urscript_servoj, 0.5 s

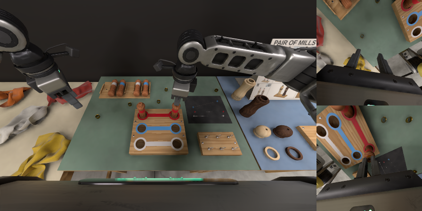R joints 80 31 -82 114 83 -96 6, 370 -76 150, 0 0 -100, 97 -24 0, 12. L joints 54 69 -43 127 88 -108 2, 340 291 196, 0 0 -100, -76 -64 0, 50. Torso joints 473. Base. Head 0 55. Camera 112 0 485, 57 0 -82, 0 -100 0
servoj([1.3933, 0.5371, -1.4379, 1.9929, 1.4433, -1.6698, 0.1115]) # right
rq_move(228) # right
servoj([0.9424, 1.2048, -0.7473, 2.2110, 1.5300, -1.8774, 0.0399]) # left
rq_move(140) # left
set_torso([0.473])
set_base([0.000, 0.000, 0.0000])
set_head([0.0005, 0.9586])

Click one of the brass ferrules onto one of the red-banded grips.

servoj([1.3532, 0.5386, -1.4651, 1.9739, 1.4008, -1.6356, 0.0925]) # right
servoj([0.9456, 1.1968, -0.7500, 2.2021, 1.5271, -1.8824, 0.0376]) # left
set_base([0.000, 0.000, -0.0001])
